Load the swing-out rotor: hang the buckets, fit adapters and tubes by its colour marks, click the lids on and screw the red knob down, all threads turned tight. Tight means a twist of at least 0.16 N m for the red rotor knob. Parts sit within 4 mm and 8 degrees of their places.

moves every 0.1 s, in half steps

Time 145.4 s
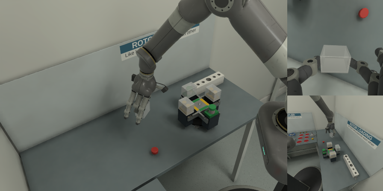C541 R488704464485599504452496412057t500459675i530598675m500539678r470596676e554565418

R607448479497524496500
R612454483499526497500
R615460485499526497500
R617466491499524497500
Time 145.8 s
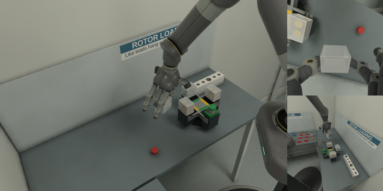C541 R513693459486599507436496423057t500459675i530596676m500539678r470594676e571551410

R619472499499524497500
R621480507499526497500
R621488512499526497500
R620496518499524497500
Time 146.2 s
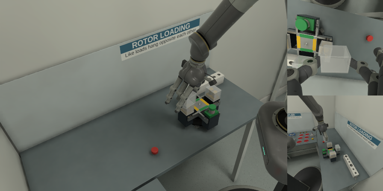C541 R540689460488599509423496437057t500459675i530596676m500539678r470594676e587544405

R619502520499520497500
R615510519498516499500
R593522517498510499500
R555536512499506497500
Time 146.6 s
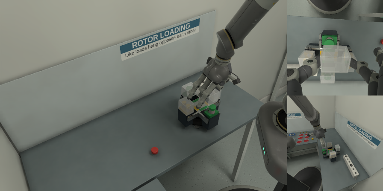C541 R564691463488599509416495447057t500459675i530596676m500539678r470594676e596542406

R524538506
R508524502
R502506501
hold
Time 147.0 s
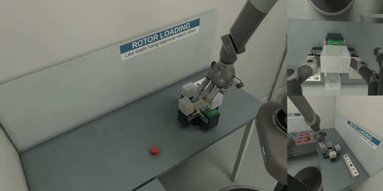C541 R568696464490599510415496447057t500459675i530596676m500539678r470594676e593543410

hold
hold
R500516500
R500534500499500497500
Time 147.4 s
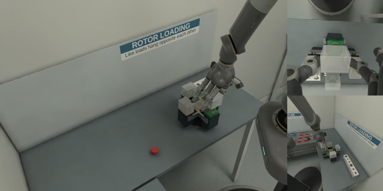C541 R567698464490599510415496447057t500459675i530596676m500539678r470594676e592544411

R499546502
R497548501
R501544498
R501536498
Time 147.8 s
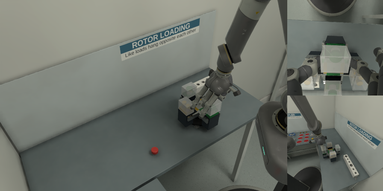C541 R567708464491599509415497447057t500459675i530596676m500539678r470594676e587548422

R500524500
R499524497
R498526499
R500522500
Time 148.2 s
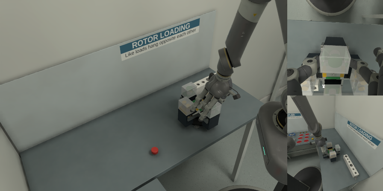C541 R567711464490599509415496447057t500458676i530596676m500538677r470594676e587550427

R501514498
R501516498
hold
hold
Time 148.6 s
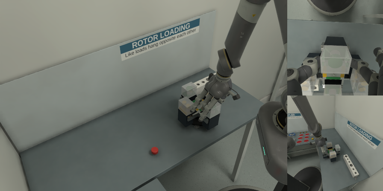C541 R567712464491599510415497447057t500459675i530596676m500540677r470594676e587551427

hold
R500506500
R500498500t500518496i500499500m500470492e496498495
R500498500t500506499m500489498e497498496
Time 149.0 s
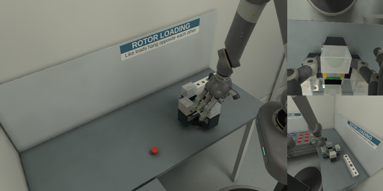C541 R567712464491599509415497447057t500459675i530596676m500540678r470594676e586550426

Rt500499500i500501500m500501500e500498500
Rt500498500i500501500m500502500
Rt500497500m500502500
Rt500496500m500503500
hold
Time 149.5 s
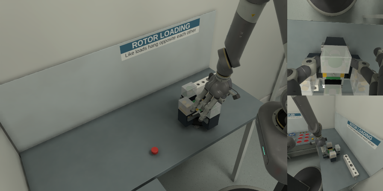C541 R567712464491599509415497447064t500456675i530596676m500543678r470594676e586550426

hold
R500494500i500514492r500514493
R500472500i500521487m500501500r500520489
R500450500t500499500i500520487r500522486
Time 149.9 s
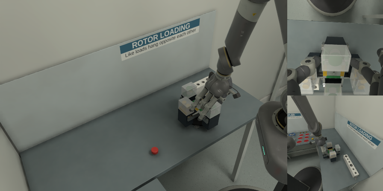C541 R567710464491599509415497447067t500454675i530602673m500544678r470601674e587549423

R501440498t500499501i500514490r500516489
R501444498i500510492r500512491
R499466502t500499501i500507494r500508494
R499490502
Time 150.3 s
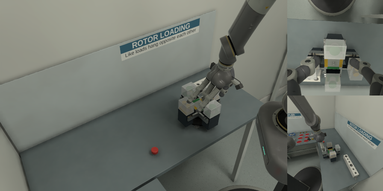C541 R567698464491599509415497447069t500453676i530622659m500545678r470623658e591544411

hold
Ri500501499
hold
Rt500493502i500496503m500507502r500496503
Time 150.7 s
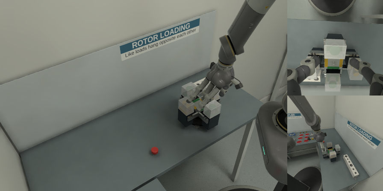C541 R567698464491599509415497447069t500452676i530624657m500545678r470624657e591544411

R500500500t500479504i500485511m500518503r500485511
Rt500465502i500474517m500534502r500477516
Rt500462499i500472517m500534500r500472517
Ri500479511r500479511
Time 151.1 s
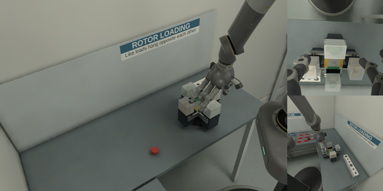C541 R567698464491599509415497447129t500423680i530602673m500575681r470604672e591544411

Rt500485496m500515497r500487506
hold
hold
R489500494t500502499i500494501m500497500r500495501
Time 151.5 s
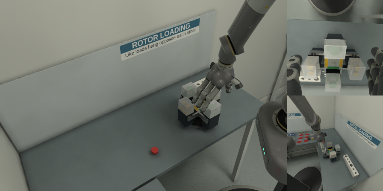C541 R567698464491599509415497447152t500409676i530591678m500589678r470591678e591544411

R476502489t500511499i500487500m500489499r500487500
R464504483500498500500i500487500m500489500
R455506478500496500500t500510499i500489499m500490499r500490499
R448506474500492500500t500508500i500489500m500489500r500490500
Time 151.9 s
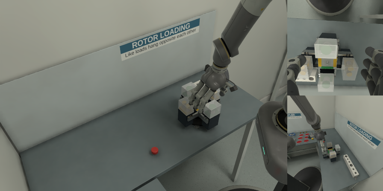C541 R560698461491599509416497446134t500420676i530576678m500578678r470578678e588544410

R445504472498488499500t500507500i500488500m500489500r500489500
R441504470498484499500t500506500i500487500m500488500r500488500
R439506469498482499500t500507500i500488500m500488500r500489500e467508489
R441506470496482498500t500507500i500488500m500488500r500489500
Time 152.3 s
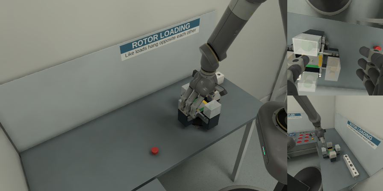C541 R549700455491599507421498438116t500426676i530564678m500565678r470566678e581546407

R440506472496482498500t500508500i500488500m500488500r500488500
R441506470498480499500t500509500i500488500m500488500r500488500
R441506470499480497500t500510500i500488500m500488500r500488500
R439506469499480497500t500511500i500488500m500488500r500488500
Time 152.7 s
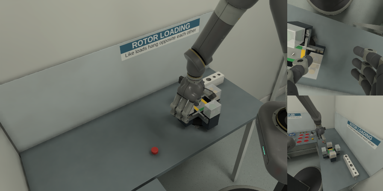C541 R534701447493600505432499426090t500436676i530548678m500549678r470551678e574548406

R439506469498480499500t500511500i500488500m500488500r500488500
R440506472498482499500t500511500i500488500m500488500r500488500
R442506473499482497500t500510500i500495500m500490500r500488500
R441506470499480497500t500511500i500495500m500495500r500495500
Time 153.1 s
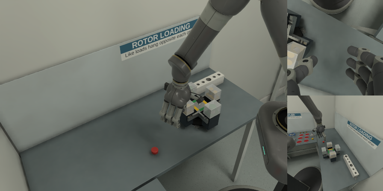C541 R520703441495600503444499417065t500448676i530535678m500536678r470537678e567551404

R441506470497480496500t500511500i500497500m500496500r500495500
R440508472498482499500t500512500
R441514470498482499500t500512500
R445522472499482497500t500506498i500496499m500496499r500496499
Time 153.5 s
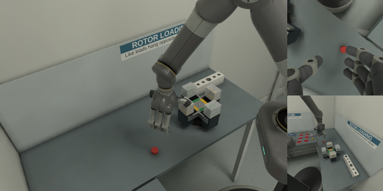C541 R507705434497600501457499410049t500460676i530533678m500532678r470532678e559556402

R450532475499480497500t500503499i500499500m500499500r500499500e454532493
R459544480499482497500t500506499i500498500m500498500r500498500
R469552485501482498500t500512497i500495499m500495499r500495499
R480558491500484500500t500502500i500499500m500500499r500500499
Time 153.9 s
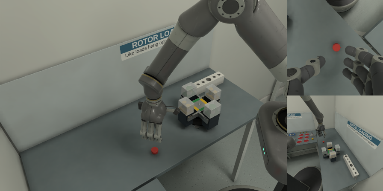C541 R498714429500600501470500405039t500467675i530530678m500530678r470530678e548564402

R489560494500490500500t500499501i500502500m500502500r500502500
R496556498500494500500i500504501
R498548499500496500500
R500534500
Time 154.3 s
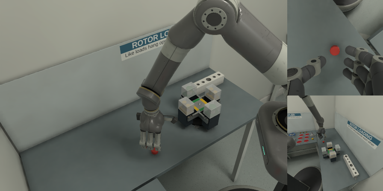C541 R496727428500600500476500403041t500466676i530532678m500531678r470531678e541572405

R502524501499498502500
R502514501
hold
hold
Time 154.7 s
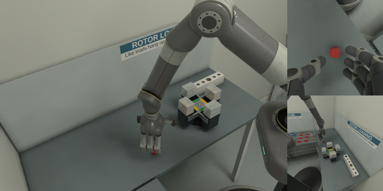C541 R496730429500600500477500403042t500466676i530532678m500531678r470531678e539575407

hold
R503516499
R503534499
R502544501
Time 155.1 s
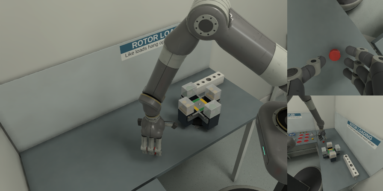C541 R497734428500600500477500403042t500466676i530532678m500531678r470531678e538577408

R501544503t500504500i500496500m500496500r500496500
R502536501t500505500i500495500r500495500
R500526500t500505500i500495500m500496500
R499514497t500505500i500495500m500496500r500495500
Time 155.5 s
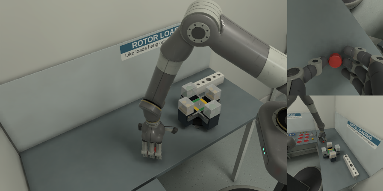C541 R497742429500600500477500403034t500471676i530527678m500528678r470527678e534583410

R501504498t500505500i500495500m500496500r500495500
Rt500505500i500495500m500496500
Rt500501500i500495500m500501500r500495500
Rt500499500i500495500r500495500
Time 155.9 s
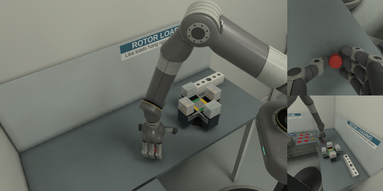C541 R497743429500600500477500403030t500473676i530522678m500527678r470522678e534583410

Ri500495500
Ri500495500m500499500r500495500
Ri500495500r500495500
Ri500495500
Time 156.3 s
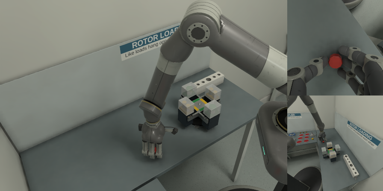C541 R497743429500600500477500403032t500472676i530516678m500527678r470516678e534583410

Ri500495500r500495500
Ri500495500r500495500
Ri500495500r500495500
Ri500495500r500495500
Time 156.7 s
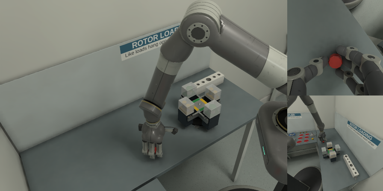C541 R497743429500600500477500403031t500472676i530511678m500527678r470511678e534583410

Ri500495500r500495500
Rt500505498i500499499m500497499r500499499
Rt500509498i500498499m500495499r500498499
Rt500512496i500497498m500493498r500497498
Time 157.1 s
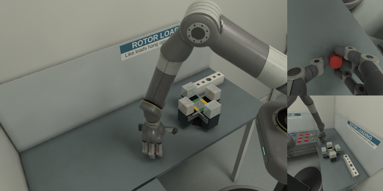C541 R497743429500600500477500403029t500474675i530507678m500527678r470508677e534583410

Rt500510497
Rt500508498m500491498
Rt500506498
hold
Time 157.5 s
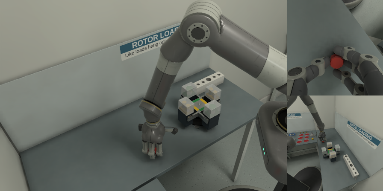C541 R497742429500600500477500403027t500477675i530505676m500528679r470505676e534583410

R500496500i500499500m500489497
R500474500
R502444501e521460478
R509414509501496498500e540438476
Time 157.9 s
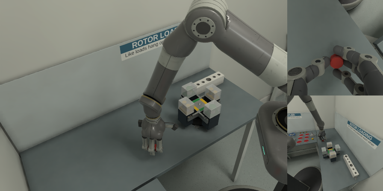C541 R497734429500600500477500403027t500477675i530504676m500528679r470505676e536579408

R520396518501492498500e561426488
R541400538500486500500e574426506
R561412556500482500500
R575430568498480499500
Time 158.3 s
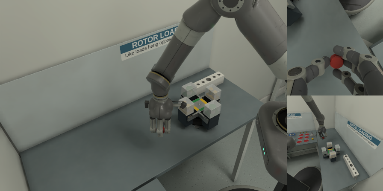C541 R505715436499600501487500401027t500477675i530504676m500528679r470505676e552563409

R582446575499480497500
R585452578501478498500
R585452578501478498500
R586452576499478497500
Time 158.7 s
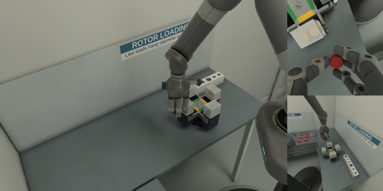C541 R526702455500600500506500400027t500477675i530504676m500528679r470505676e569554416

R584452576498478499500
R583452577500480500500
R581456574501480498500
R562474557501484498500
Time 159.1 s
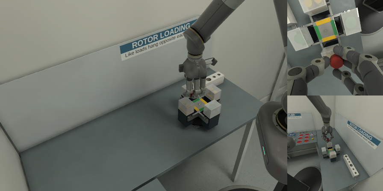C541 R544692472499600500521500402027t500477675i530504676m500528679r470505676e583549419

R544492540501488498500
R535500533501490498500
R535500533501492498500e527502526
R534514530501492498500e538508543
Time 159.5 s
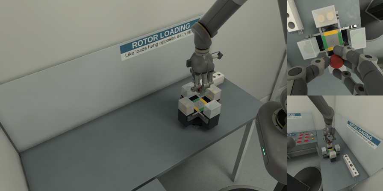C541 R553692479500600501529500404027t500477675i530504676m500528679r470505676e588549424

R530556528500492500500e528526570
R519588519500492500500e515542586
R507580508500494500500e506540572
R500554500e500528546
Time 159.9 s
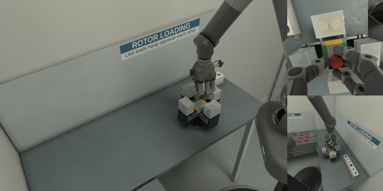C541 R556708483500600500534500406027t500477675i530504676m500528679r470505676e593556440

R500524496
hold
R500500500
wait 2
R496502503t500505499m500488497
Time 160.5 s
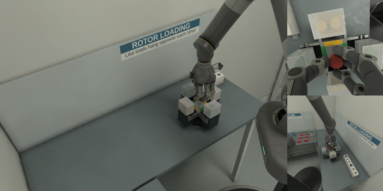C541 R556710483500600500533500406027t500477675i530504676m500528679r470505676e592558442

R495506504e507508513
R498516504e509514521
R501524503e498516520
R500526500e491516516
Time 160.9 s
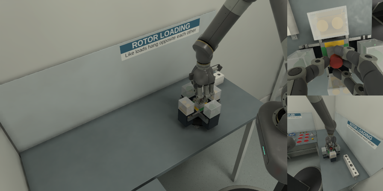C541 R556713483500600500533500406027t500476676i530504676m500527679r470505676e593561446

R498522499e492512511
Re496506507
hold
hold
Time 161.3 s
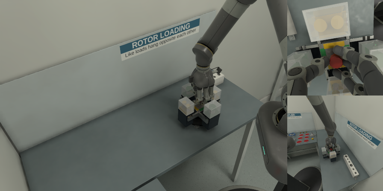C541 R556716483500600500533500406027t500476676i530504676m500527678r470505676e592562448

R499500502500522500500t500508498i500499500r500499500
R501500503500550500500t500514496i500496499m500486496r500496499
R502500501502578501500t500520492i500493497m500483494r500493497
R503500499502598501500t500520492m500482494r500493497
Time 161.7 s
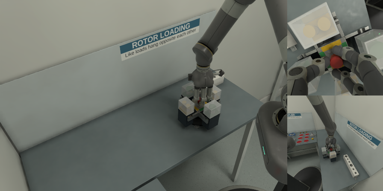C541 R556716483500600500498500400026t500477676i530501675m500527678r470502675e589562446

R503500499500606500500t500520492i500494498m500480494r500494498
R503500499500608500500i500497499r500497499e461498476
R502500496500608500500m500479493
R500500496501608498500i500499499m500478493r500499500
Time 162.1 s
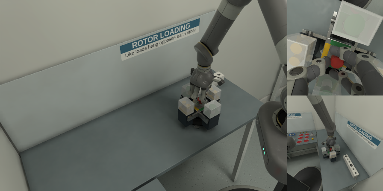C541 R557716483500600500432499426026t500479676i530496673m500528678r470497673e582561442

R500500496501608498500
R499500497501608498500
R499500497500608500500
R499500497500606500500
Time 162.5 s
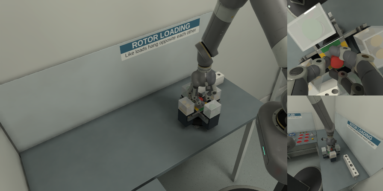C541 R557716483500600500400500501026t500478676i530495673m500528678r470496673e574561437

R499500497501606498500
R496500498501608498500
R496500498500610500500
R497500501500608500500
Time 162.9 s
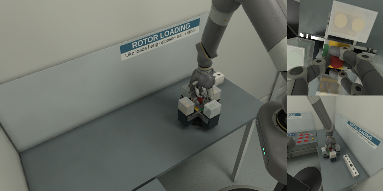C541 R556716482499600500442499582026t500478676i530495673m500528678r470496673e566562432

R497500501498608499500e448516469
R499500502498608499500
R499500502501608498500
R499500502501608498500
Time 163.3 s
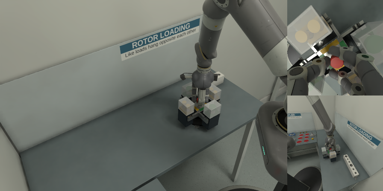C541 R556717481500600500522500598026t500478676i530495673m500528678r470496673e556566425

R498500504500608500500
R500500504500608500500
R500500504500608500500
R503500504499608502500
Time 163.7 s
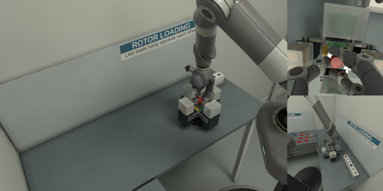C541 R555717482500600501587500549026t500478676i530495673m500528678r470496673e545572418

R503500504499608502500
R503500504498606499500
R503500504498608499500
R504500502500608500500
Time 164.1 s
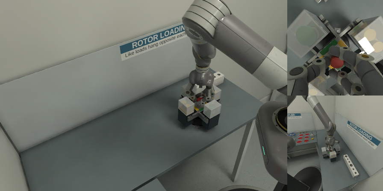C541 R555717483500600500595500468026t500478676i530495673m500528678r470496673e536581412

R504500502500608500500
R504500502500608500500
R504500502502608501500
R504500500502608501500
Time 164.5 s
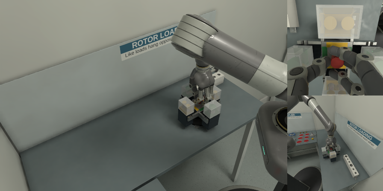C541 R555717483500600500540500408026t500479676i530495673m500528678r470496673e528592406

R503500499499608502500
R503500499499600502500
R501498498502562501500
hold
